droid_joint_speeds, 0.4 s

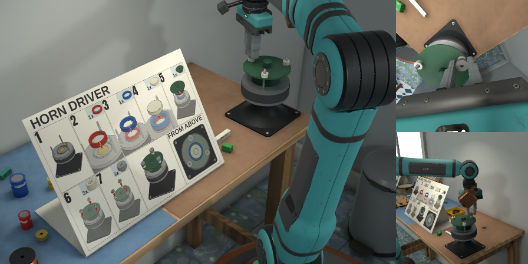R joints 26 -19 115 0 83 77, 425 -179 179, 0 0 -100, 97 -23 0, 23. Base. Camera -501 712 818, 65 -50 -58, -61 -79 0

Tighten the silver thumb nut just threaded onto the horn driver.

[0.00, 0.00, 0.00, 0.01, -0.01, 2.08, 0.88, 0.000, 0.000, 0.000]
